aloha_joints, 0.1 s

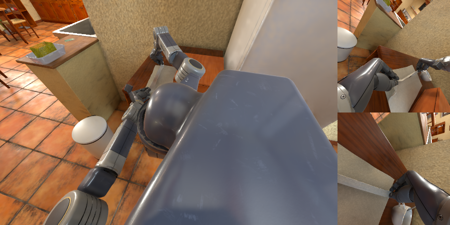R joints 85 85 -67 34 66 -63 -53, 318 -843 37, -32 -42 -85, 94 -23 -24, 0, tips 14 40 126, 19 54 126, 2 49 126, -12 47 122, -28 48 109. L joints -60 70 -63 27 14 -16 144, 298 -550 43, -32 -93 -18, -92 26 29, 0, tips 14 -41 125, 22 -49 125, 4 -52 126, -13 -47 122, -27 -49 110. Torso joints 546. Camera 53 -79 474, 17 -62 -76, -96 -27 0
[-1.040, 1.219, -1.100, 0.463, 0.239, -0.278, 2.506, 0.00, 0.014, -0.041, 0.125, 0.022, -0.049, 0.125, 0.004, -0.052, 0.126, -0.013, -0.047, 0.122, -0.027, -0.049, 0.110, 1.489, 1.477, -1.168, 0.587, 1.150, -1.100, -0.928, 0.00, 0.014, 0.040, 0.126, 0.019, 0.054, 0.126, 0.002, 0.049, 0.126, -0.012, 0.047, 0.122, -0.028, 0.048, 0.109, 0.546]

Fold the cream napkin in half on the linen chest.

[-1.037, 1.220, -1.102, 0.460, 0.248, -0.274, 2.499, 0.00, 0.019, -0.071, 0.110, 0.019, -0.033, 0.118, 0.005, -0.042, 0.121, -0.013, -0.048, 0.122, -0.027, -0.049, 0.110, 1.477, 1.479, -1.172, 0.574, 1.145, -1.099, -0.928, 0.00, 0.019, 0.073, 0.110, 0.020, 0.036, 0.118, 0.005, 0.038, 0.120, -0.012, 0.048, 0.122, -0.028, 0.048, 0.109, 0.546]
